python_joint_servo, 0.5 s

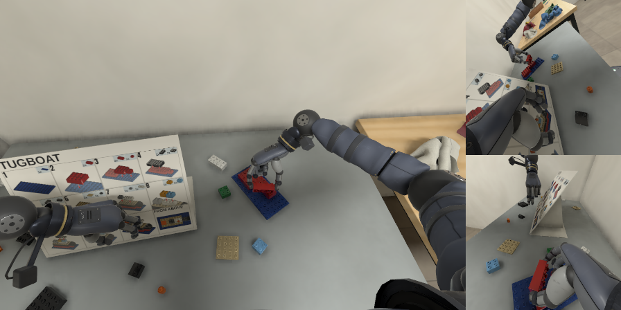R joints 46 41 -60 82 105 -77 -41, 439 -145 81, -50 10 -86, 21 98 -1, 40, tips 16 7 124, 15 81 125, 6 45 63, -10 43 56, -22 42 51. L joints 61 84 -94 129 92 -35 -42, 328 242 113, 0 0 -100, -27 96 0, 43, tips 15 -17 124, 24 -75 125, 6 -76 126, -10 -40 66, -21 -39 60. Torso joints 723. Base. Camera 123 -10 666, 60 -8 -79, -13 -99 0
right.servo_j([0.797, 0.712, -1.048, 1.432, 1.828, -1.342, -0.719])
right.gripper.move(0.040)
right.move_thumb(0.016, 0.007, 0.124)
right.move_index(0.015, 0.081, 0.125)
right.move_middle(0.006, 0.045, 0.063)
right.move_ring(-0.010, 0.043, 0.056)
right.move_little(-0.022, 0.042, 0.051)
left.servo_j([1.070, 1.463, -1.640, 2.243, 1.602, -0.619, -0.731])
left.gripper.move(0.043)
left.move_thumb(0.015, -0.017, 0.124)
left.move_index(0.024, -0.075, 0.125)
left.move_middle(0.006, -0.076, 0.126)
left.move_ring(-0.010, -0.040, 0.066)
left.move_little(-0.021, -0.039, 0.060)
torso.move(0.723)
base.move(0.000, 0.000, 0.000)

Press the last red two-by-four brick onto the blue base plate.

right.servo_j([0.776, 0.801, -1.032, 1.615, 1.556, -1.061, -0.595])
right.gripper.move(0.025)
right.move_thumb(0.016, 0.021, 0.124)
right.move_index(0.017, 0.068, 0.124)
right.move_ring(-0.010, 0.043, 0.055)
right.move_little(-0.021, 0.041, 0.051)
